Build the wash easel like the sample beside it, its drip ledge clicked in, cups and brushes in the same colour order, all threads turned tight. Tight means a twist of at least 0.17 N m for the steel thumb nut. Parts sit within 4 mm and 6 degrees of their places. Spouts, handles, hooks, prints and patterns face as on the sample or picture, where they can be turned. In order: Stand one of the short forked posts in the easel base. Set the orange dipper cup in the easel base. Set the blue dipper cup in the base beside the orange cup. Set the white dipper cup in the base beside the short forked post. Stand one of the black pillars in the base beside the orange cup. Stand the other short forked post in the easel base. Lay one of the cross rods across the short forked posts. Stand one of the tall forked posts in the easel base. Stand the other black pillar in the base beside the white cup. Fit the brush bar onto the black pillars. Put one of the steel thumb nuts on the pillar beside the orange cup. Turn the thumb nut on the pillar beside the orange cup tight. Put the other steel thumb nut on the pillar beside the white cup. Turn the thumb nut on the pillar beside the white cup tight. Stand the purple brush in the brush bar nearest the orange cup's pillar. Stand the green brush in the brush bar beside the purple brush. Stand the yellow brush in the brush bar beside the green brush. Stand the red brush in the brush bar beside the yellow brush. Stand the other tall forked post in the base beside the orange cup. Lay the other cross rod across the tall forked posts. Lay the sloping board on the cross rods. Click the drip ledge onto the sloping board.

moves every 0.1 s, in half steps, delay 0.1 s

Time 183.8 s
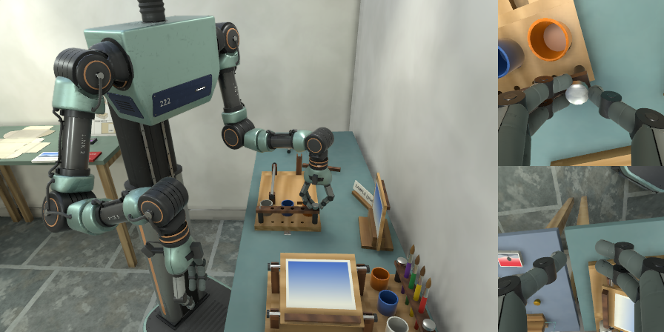C529 R457648372510599495518503598029t500476646i512523646m488523646e384615409 L544671478500600500589500455016t500516644i512483646m488481646e481622525

Li500506498
L500500500498498501500t500498499i500503499m500503499
L500500500498494501500t500501500i500499500m500499500
L500500500500482500500t500502500i500498500m500498500
L500500500500468500500t500503500i500497500m500497500
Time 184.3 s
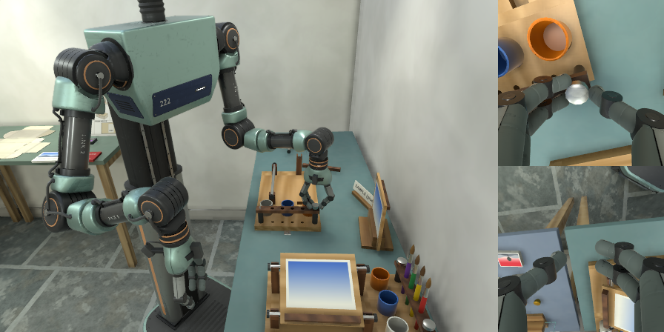C529 R457648372510599495518503598029t500476646i512523646m488523646e384615409 L544671478500600500590500456018t500516644i512482647m488481646e481622526

L498500501500438500500
L500498503500406500500m500499500
L497498502500386500500m500501500
L497498502500384500500
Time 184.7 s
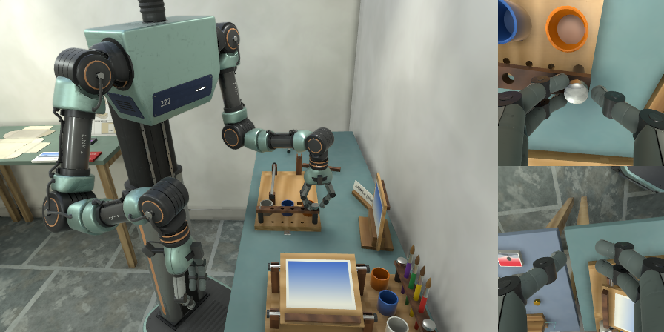C529 R458648372510599495518503598029t500476646i512523646m488523646e384615409 L545671478500600500600500506023t500519644i512480647m488478647e481622526

L497498502500380500500
L498500504500382500500
L498500504500378500500
L498500504500376500500t500502501
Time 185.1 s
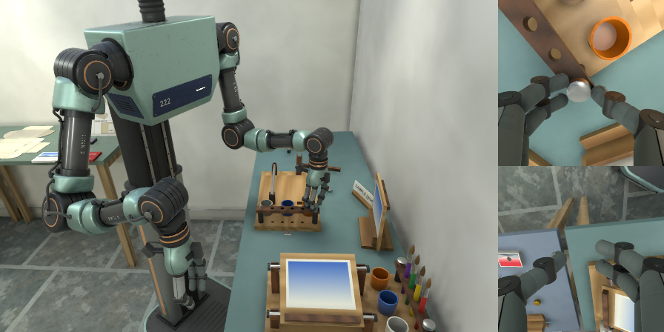C529 R457648372510599495518503598029t500476646i512523646m488523646e384615409 L544671478500600500563500578023t500519644i512479647m488479646e481622526

L497498502500374500500i500499500
L497498502500374500500t500502501
L498498501500400500500t500502500
L498498501500444500500t500502500
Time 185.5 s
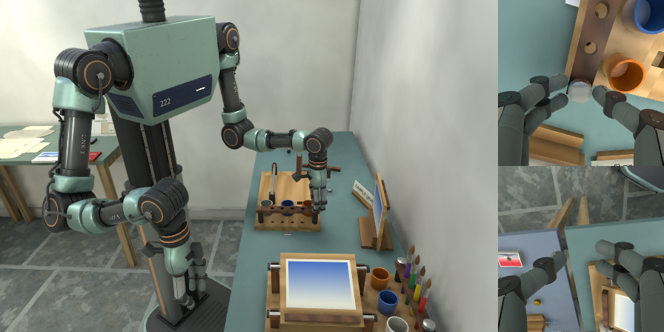C529 R457648372510599495518503598029t500476646i512523646m488523646e384615409 L544671479500600500481500598025t500521645i512479647m488479646e481622526

hold
hold
hold
Lt500496500i500505500m500505500
hold
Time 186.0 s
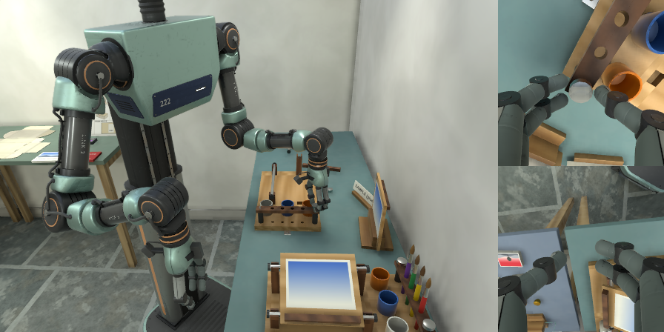C529 R458648372510599495518503598029t500476646i512523646m488523646e384615409 L544671479500600500467500594027t500523645i512478647m488479646e481622526

Lt500496500i500505500m500505500
Lt500501500i500505500m500505500
Li500505500m500505500
Li500500499m500505500
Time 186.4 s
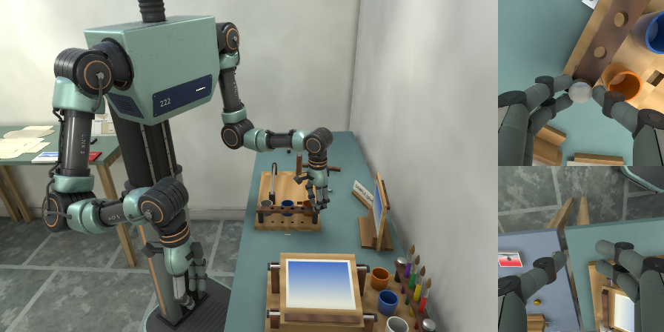C529 R457648372510599495518503598029t500476646i512523646m488523646e384615409 L544671479500600500467500594019t500520645i512483647m488484647e481622526

Lt500494498i500505498m500504498
Lt500481493i500514494m500513494
Lt500475489i500519492m500517491
Li500519492
Li500520492m500517493
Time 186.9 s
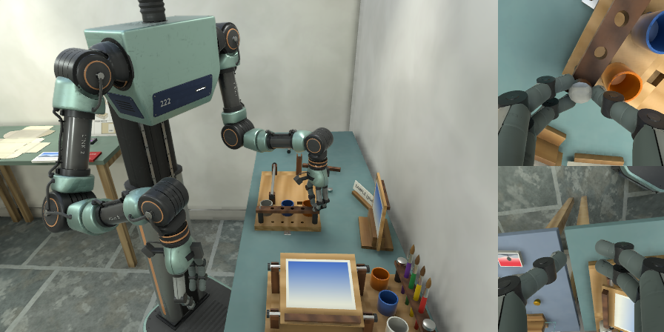C529 R458648372510599495518503598029t500476646i512523646m488523646e384615409 L544671479500600500467500594014t500518644i512485646m488488646e481622526

Lt500479490m500516493
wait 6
L500496500500528500500
L500496500500558500500
L500496500500574500500
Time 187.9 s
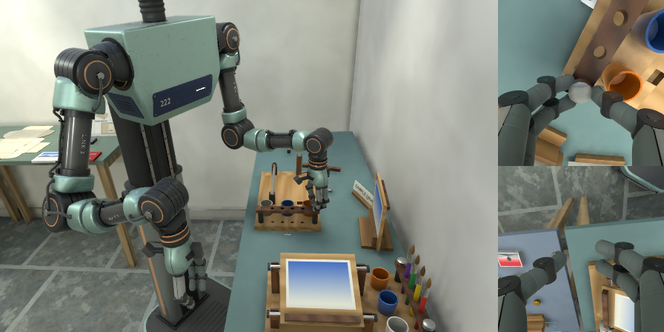C529 R458648372510599495518503598029t500476646i512523646m488523646e384615409 L544671479500600500468500595014t500517644i512485646m488488646e481622526

L501496502499574498500
L500496503499564498500
L500496503500552500500
L500496503500532500500i500521491m500514494
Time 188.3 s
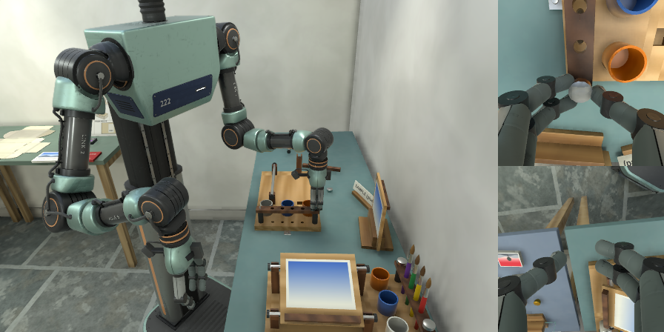C529 R458648372510599495518503598029t500476646i512523646m488523646e384615409 L544671478500600500522500598013t500517644i512485647m488489645e481622526

Lt500476488i500523489m500517492
Lt500479490i500521490m500514494
hold
L500496503500506500500t500474487i500525488m500518492
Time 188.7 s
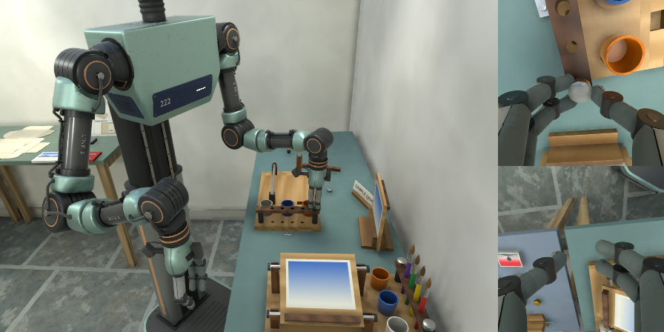C529 R458648372510599495518503598029t500476646i512523646m488523646e384615409 L544671478500600500536500593013t500517644i512485647m488489646e481622526

L501496502500548500500t500471484i500527486m500521490
L501496502500586500500t500472485m500520490
L501494502500572500500t500478489i500523489m500515493
Lt500475487i500525488m500517492
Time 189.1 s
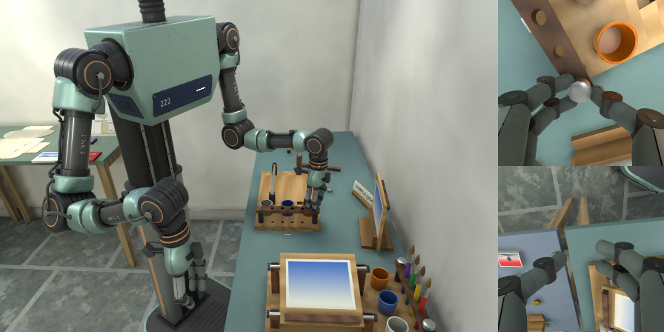C529 R457648372510599495518503598029t500476646i512523646m488523646e384615409 L544671478500600500561500579013t500517644i512485647m488489646e481622526

Lt500472485i500528486m500520490
Lt500471484i500529485m500521489
L501494504499508498500
L502494503499548498500
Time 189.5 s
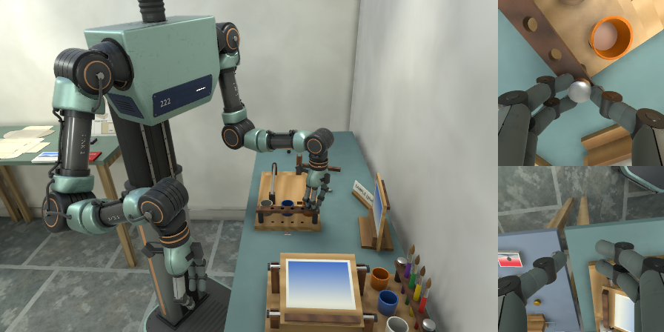C529 R458648372510599495518503598029t500476646i512523646m488523646e384615409 L544671478499600500572500570013t500516644i512485647m488489646e481622526

L502494503499584498500
L502494503500568500500
L502494503500530500500
hold
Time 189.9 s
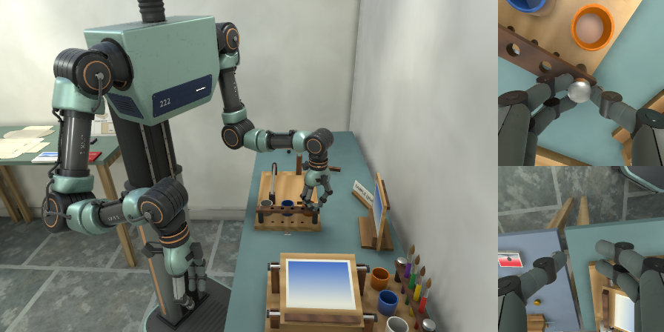C529 R457648372510599495518503598029t500476646i512523646m488523646e384615409 L544671478499600500594501534012t500516644i512485647m488489646e481622526

hold
L502494503500518497500t500478489i500523489m500516493
L502494503499540498500t500492497i500508497m500506498
L502494503499564498500t500501500i500499500m500499500
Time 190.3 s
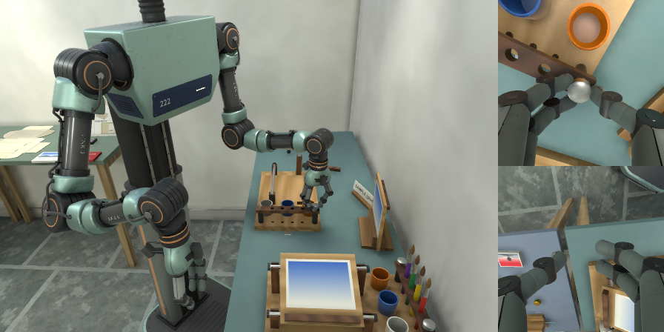C529 R457648372510599495518503598029t500476646i512523646m488523646e384615409 L544671478500600500597500525013t500516644i512484647m488489646e481622525

L504494502499578498500
L502496503500586500500
L502498503500582500500
L502498503500554500500i500504499m500504499
